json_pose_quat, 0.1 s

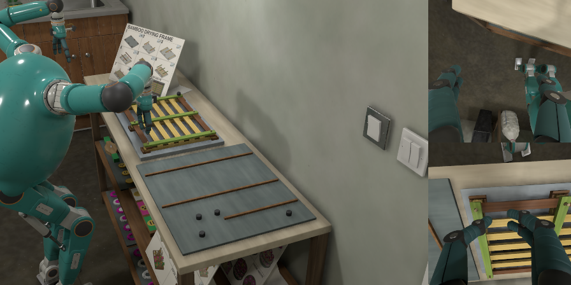R 336 -311 93, 0 4 -100, 23 97 4, 25, tips 0 -22 145, 12 21 146, -12 21 146. L 290 404 190, 0 0 -100, 0 -100 0, 126, tips 0 75 145, 12 -74 147, -12 -74 147. Base. Camera -426 -1833 958, 51 71 -48, 82 -58 0
{"right": {"position": [0.336, -0.311, 0.093], "rotation": [0.000, -0.114, -0.993, -0.021], "gripper": 0.025, "thumb": [0.000, -0.022, 0.145], "index": [0.012, 0.021, 0.146], "middle": [-0.012, 0.021, 0.146]}, "left": {"position": [0.290, 0.404, 0.190], "rotation": [0.001, -1.000, 0.000, 0.000], "gripper": 0.126, "thumb": [0.000, 0.075, 0.145], "index": [0.012, -0.074, 0.147], "middle": [-0.012, -0.074, 0.147]}, "base": [0.000, 0.000, 0.000]}

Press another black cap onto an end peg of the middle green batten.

{"right": {"position": [0.326, -0.363, 0.094], "rotation": [0.000, -0.113, -0.993, -0.019], "thumb": [0.000, -0.021, 0.145], "index": [0.012, 0.020, 0.146]}, "left": {"position": [0.291, 0.404, 0.190], "rotation": [0.002, -1.000, 0.000, 0.000]}}
